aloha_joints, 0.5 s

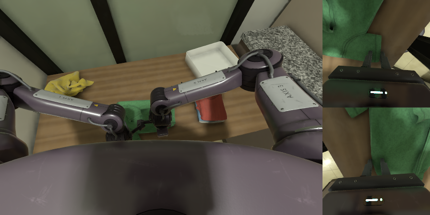R joints 75 10 -113 105 -68 -25 84, 310 3 14, 7 1 -100, 98 17 7, 24. L joints 72 42 -121 129 -64 -39 116, 229 153 14, 3 2 -100, -83 -55 -4, 24. Torso joints 762. Base. Head 0 64. Camera 115 1 671, 44 0 -90, 0 -100 0
[1.258, 0.732, -2.106, 2.255, -1.113, -0.674, 2.025, 0.22, 1.313, 0.182, -1.980, 1.838, -1.184, -0.434, 1.463, 0.22, 0.762, 0.000, 0.000, 0.000, 0.002, 1.118]

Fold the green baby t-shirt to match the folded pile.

[1.261, 0.743, -2.105, 2.249, -1.104, -0.663, 2.004, 0.12, 1.311, 0.182, -1.979, 1.824, -1.180, -0.428, 1.454, 0.13, 0.761, 0.000, 0.000, 0.000, 0.002, 1.118]
